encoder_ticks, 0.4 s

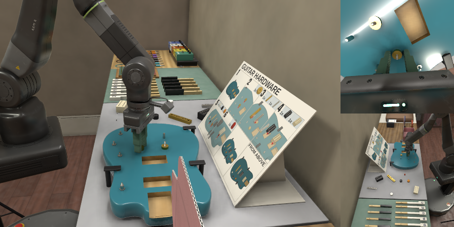R joints 32 36 103 0 41 -167, 374 -271 867, 0 0 -100, -70 -72 0, 28. Torso joints 435. Camera 149 -920 1303, 40 81 -43, 90 -44 2
2408,2452,3224,2045,2518,144,28,435

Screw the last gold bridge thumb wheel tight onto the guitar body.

2410,2450,3226,2049,2513,163,0,435
